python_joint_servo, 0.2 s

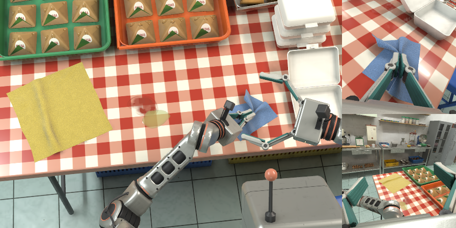R joints 84 35 -37 133 -131 62 -4, 515 3 1207, 43 90 -7, 87 -39 29, 144. L joints 57 16 -51 98 -153 66 -18, 670 -69 783, 45 -68 -58, -84 -55 0, 3. Torso joints 174. Camera -47 256 2469, 40 -4 -91, -11 -99 0
right.servo_j([1.473, 0.615, -0.649, 2.328, -2.290, 1.089, -0.067])
right.gripper.move(0.144)
left.servo_j([0.995, 0.280, -0.889, 1.711, -2.678, 1.153, -0.319])
left.gripper.move(0.003)
torso.move(0.174)

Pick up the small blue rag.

left.servo_j([1.013, 0.364, -0.861, 1.790, -2.637, 1.203, -0.323])
left.gripper.move(0.001)
